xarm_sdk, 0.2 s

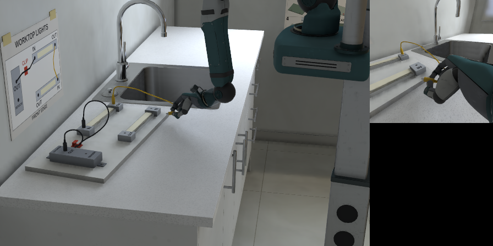R 551 -124 25, 65 30 -70, 51 -86 10, 1, tips 18 36 106, 18 57 108, 6 45 63. Base. Camera -142 1762 818, 30 -88 -38, -95 -32 0
arm.set_servo_cartesian([551.4, -124.2, 25.2, 171.7, -45.3, 36.6])
arm.set_gripper_position(5)
arm.move_thumb(18.1, 35.5, 106.1)
arm.move_index(18.4, 57.0, 107.9)
arm.move_middle(6.4, 45.3, 63.1)
base.move(0.0, 0.0, 0.0)

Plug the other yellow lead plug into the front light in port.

arm.set_servo_cartesian([560.3, -125.9, 34.6, 163.1, -34.6, 49.7])
arm.set_gripper_position(4)
arm.move_thumb(18.2, 43.5, 102.1)
arm.move_index(19.8, 48.0, 103.0)
arm.move_middle(6.4, 45.7, 61.8)
base.move(0.1, 0.0, 0.0)
